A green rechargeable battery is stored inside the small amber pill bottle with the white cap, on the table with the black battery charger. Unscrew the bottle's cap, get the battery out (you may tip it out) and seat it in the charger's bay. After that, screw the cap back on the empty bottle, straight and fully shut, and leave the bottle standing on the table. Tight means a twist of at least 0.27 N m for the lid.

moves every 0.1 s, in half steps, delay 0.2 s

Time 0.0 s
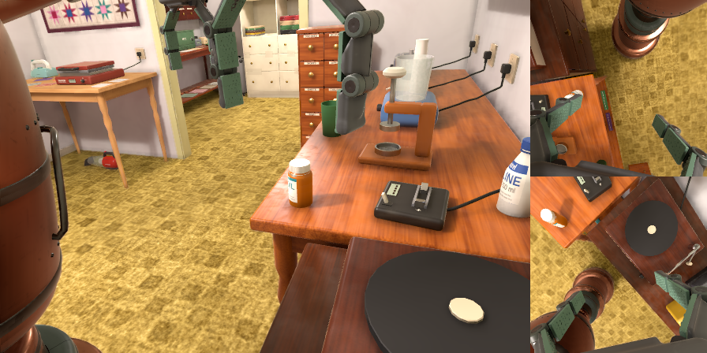C526 R504523328500600500569500428138e458442253 L465525423500600500430500572138e394472475

hold
Re508512494
Re521530483
Re532546475
Re534552474
Re534550479
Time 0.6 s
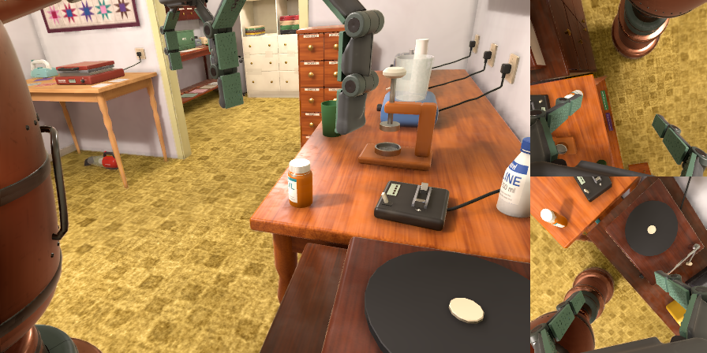C526 R504523328500600500569500428138e459444252 L465525423500600500430500572138e394472475

Re531548482
R498498501e530544485 L498498501
Re528542488
Re524538490
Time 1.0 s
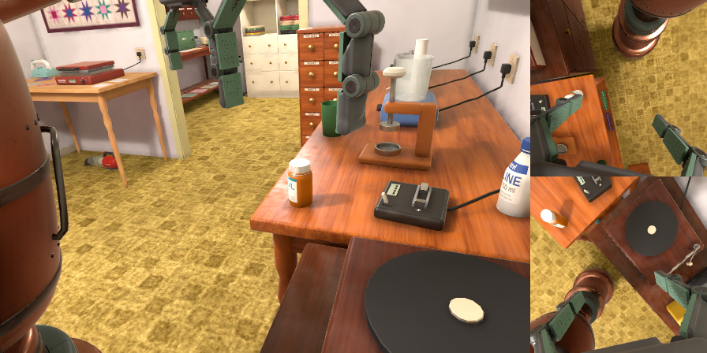C526 R504523328500600500569500428138e465453248 L465525423500600500430500572138e394472475

Re523536493
Re521532494
Re520530495
Re518526496
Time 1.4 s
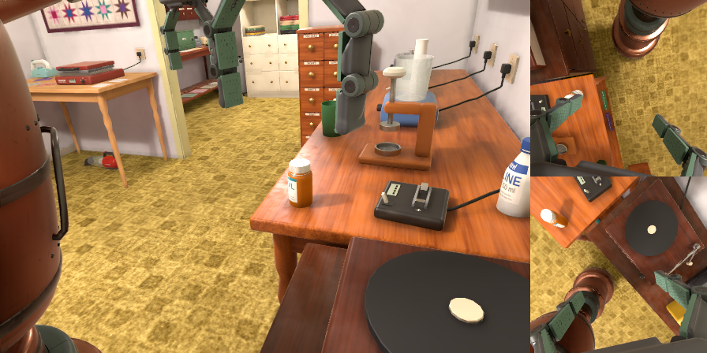C526 R504523328500600500569500428138e469460246 L465525423500600500430500572138e394472475

Re516526496
R500502504500502500460 L502504499500504496460
R502506517500510500460 L506510495501514488460
R502512535500520500460 L512522492503528474460
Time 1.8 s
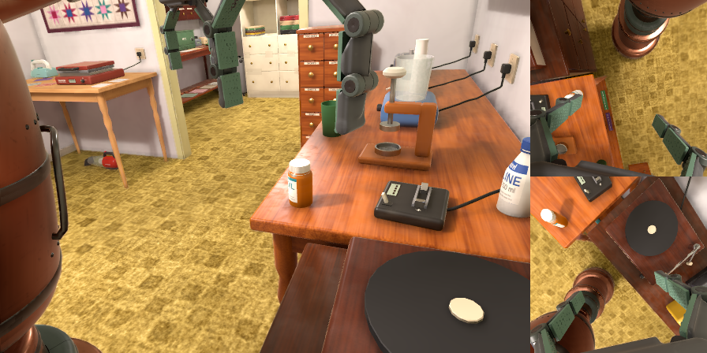C526 R504523328500600500569500428138e472465245 L465524423500600500430500572138e394472475

R504520558500530500460 L521534487505548462463
R505528578500542500460 L527546482513566449500
R509536598500554500460 L533552477522584445500
R511542615500564500466 L535556476533594441500
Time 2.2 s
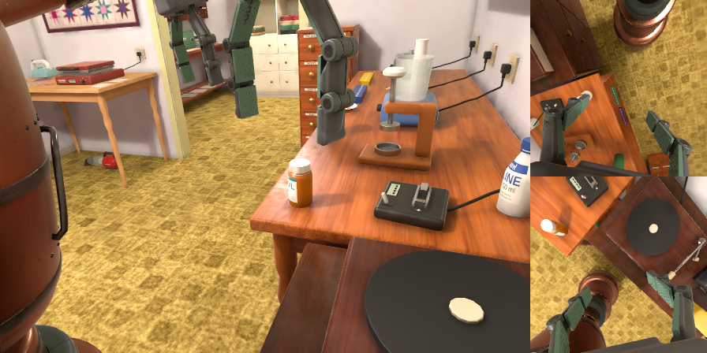C526 R504525335500600500560500420110e478466248 L468529421516599501447508584112e391476478

R512546626500570500500e606542610 L535556476544600445500
R511548633502574499500e597542619 L533556477553598449500
R509548634501574497500e585538625 L530552476562596454500
R511550633501576497500 L530548476570592456500
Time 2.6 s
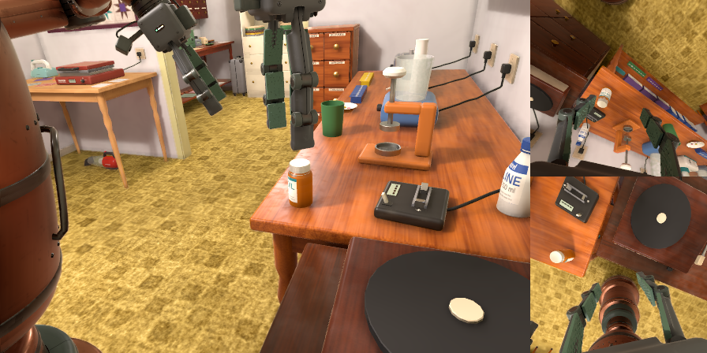C526 R506533355499600499525500403074e496472264 L474539417549587501503497600096e385488485

R511550633502576499500e560534629 L529546477577590462500e497532504
R512548632502574499500 L529546481583586465500e505522497
R512544623502570499500 L526544480587582468500e509510496
R510540609501562497500 L524542481590578471500e517504489
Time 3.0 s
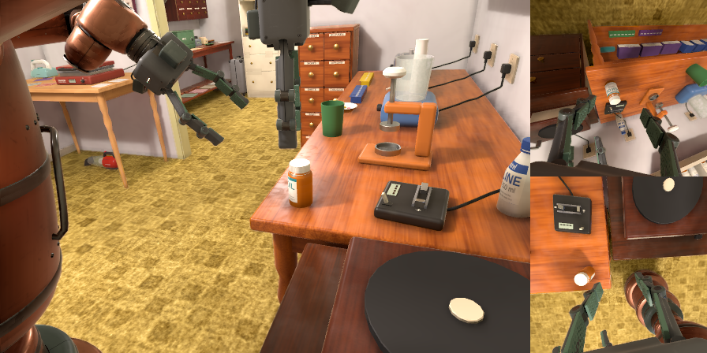C526 R508542379499600499479499402072e510480287 L480547413570571501548451573096e384497487

R508532592504552498500 L524540481596574472500e526492485
R506524571504540498500 L523538484599570475500
R505516547504526498500 L522538482603566478500
R504510525502516499500 L522536482605562481500
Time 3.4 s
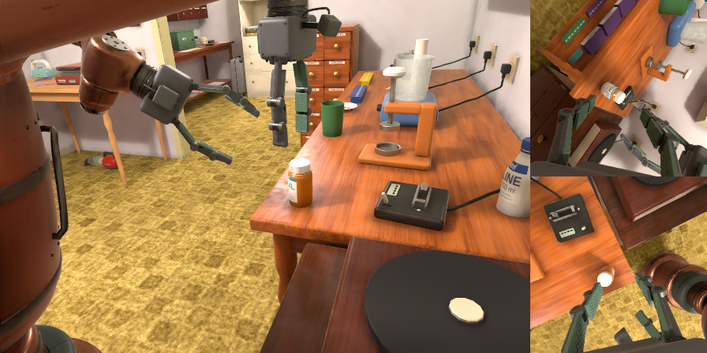C526 R510548398499600499445499416072e515485308 L484555409582557500557418507096e386498485

R504504512502508499500 L522536482606560483500e561452452
R502500504 L521534483606558485500e566444440
L519532484607554487500
L517530485604548488500
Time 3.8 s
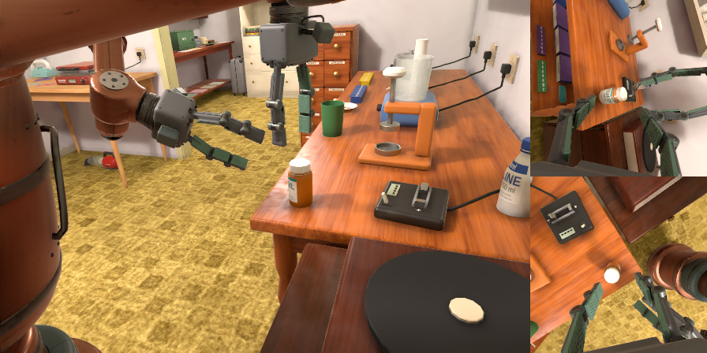C526 R510550403499600500437500423072e516487314 L488562406589546500536431437096e395493479

L514526488591540490500
L512520492572532493500
R498500501 L508514494549520496500
L504508496530512498500e524480463
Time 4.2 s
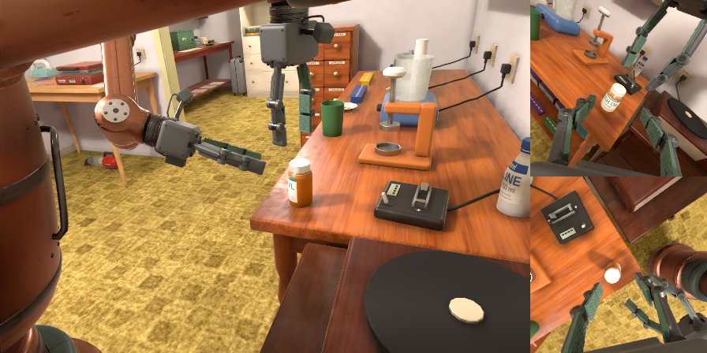C526 R511550403500600500437500423072e516487313 L491567404592539500508481402096e407483467

hold
L500502500507502501500
hold
hold
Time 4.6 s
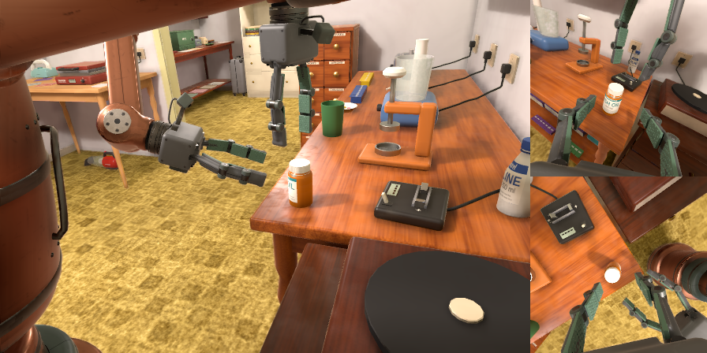C526 R510550403500600500437500422072e516487314 L492569403593537500500500400096e412479460

hold
L499498498
hold
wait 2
R504512503499500498488 L508508503500500500478
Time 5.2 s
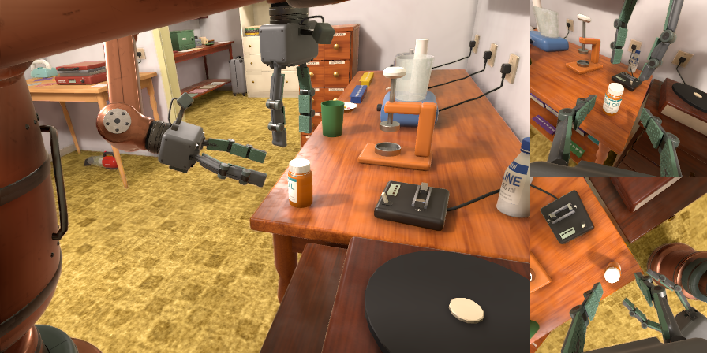C526 R510550403500600500437500422072e516487313 L492569403593538500500500400096e412479459

R506528508 L519520506
R511548513 L535538512e505542506
R515556517 L549548513e500568518
R513550513 L563554513
R508536512 L572550513
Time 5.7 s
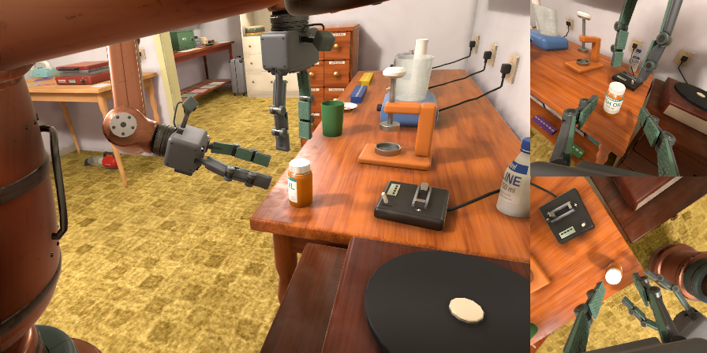C526 R511554404500600500437500422060e516489315 L495572404593538500500500400085e413482459

R503518505 L569540508
L559528502
L542518499
L527512500
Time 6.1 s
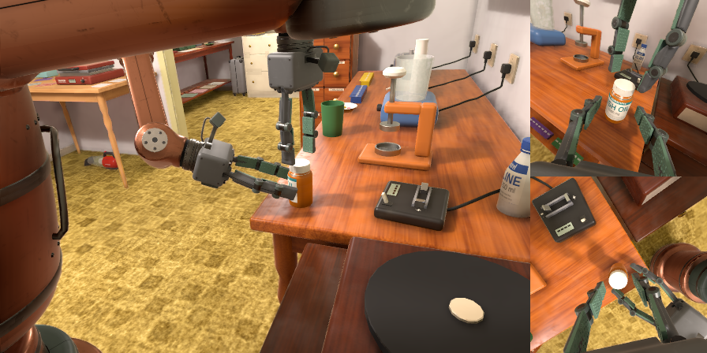C526 R513562407500600500437500422060e517493317 L507581406593538500500500400074e414494460

L513506500
hold
hold
L500498500498500501462
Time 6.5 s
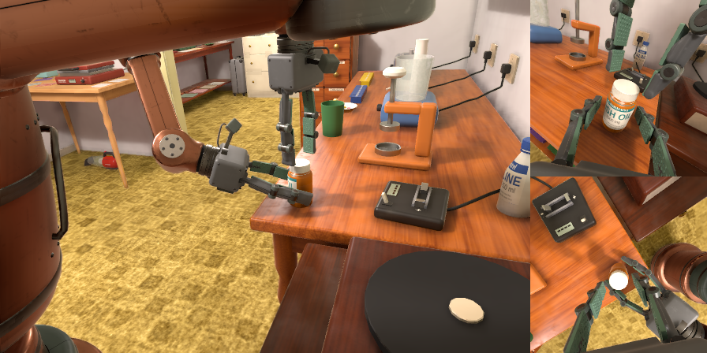C526 R513562407500600500437500422060e517493317 L513584406593538500500500400074e416497458

hold
hold
hold
hold
